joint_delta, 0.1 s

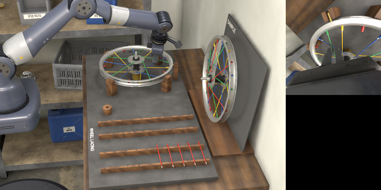R joints -9 64 42 23 74 18, 674 188 112, -4 38 -93, -27 -89 -35, 14. Torso joints 542. Base. Camera 334 -1432 1036, 14 82 -56, 98 -17 0

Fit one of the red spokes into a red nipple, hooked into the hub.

R505483506491510512500 B500500500
